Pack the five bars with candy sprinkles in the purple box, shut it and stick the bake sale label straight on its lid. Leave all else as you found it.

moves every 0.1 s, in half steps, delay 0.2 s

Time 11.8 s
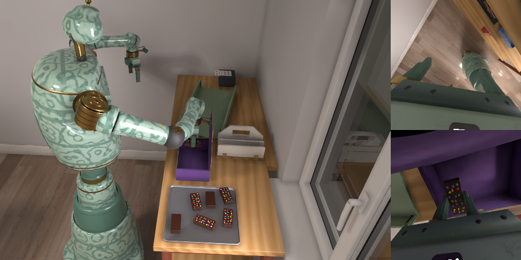C537 R507767572500600500497500400033e486704502 L421735680500600500548500412110e348686678

R502562499
R500554500
R498542501
R499530498
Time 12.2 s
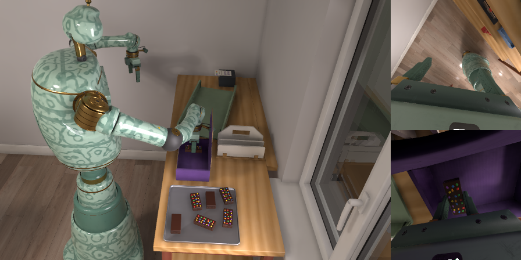C537 R508778571500600500499500400033e483709504 L421735680500600500548500412110e348686678

R499522498
R500510500
hold
R499502498
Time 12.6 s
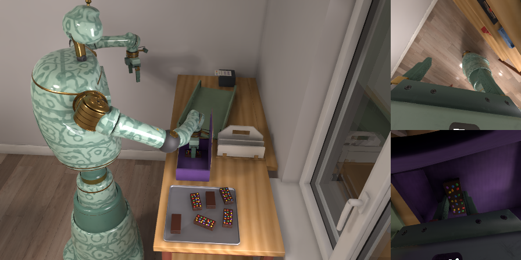C537 R508785571500600500499500400033e481712506 L421735680500600500548500412110e348686678

hold
R499502498500500500517
hold
hold
